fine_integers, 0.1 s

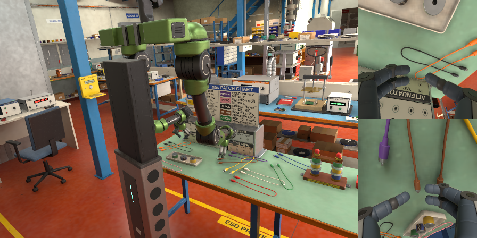R 511 28 33, -19 20 -96, -74 -67 0, 26, tips 0 -22 129, 12 21 131, -12 21 131. L 440 320 110, 25 12 -96, -43 90 0, 26, tips 0 22 129, 12 -21 131, -12 -21 131. Base. Camera -623 -970 838, 59 74 -33, 76 -65 -9
51125,2821,3300,-27503,12127,3895,2610,0,-2208,12938,1151,2112,13061,-1152,2112,13060,43999,31998,11041,-6249,28010,943,2625,0,2242,12929,1151,-2093,13097,-1152,-2093,13097,0,0,0

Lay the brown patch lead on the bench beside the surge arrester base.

51182,2907,536,-27500,12122,3853,2640,0,-2199,12944,1152,2140,13073,-1151,2140,13073,44035,32004,11028,-6250,28015,940,2626,0,2184,12940,1152,-2099,13107,-1151,-2099,13107,23,-13,-1
